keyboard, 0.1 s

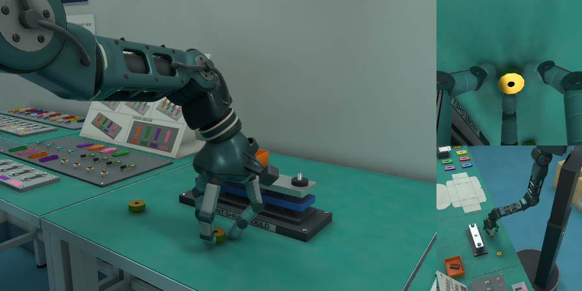R -2 295 602, -12 99 -1, -98 -12 -14, 37, tips 0 -26 152, 24 14 152, -23 13 153. Base. Camera 313, 0 25 97, 100 0 0

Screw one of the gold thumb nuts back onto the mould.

> x9 index -1 -1 0
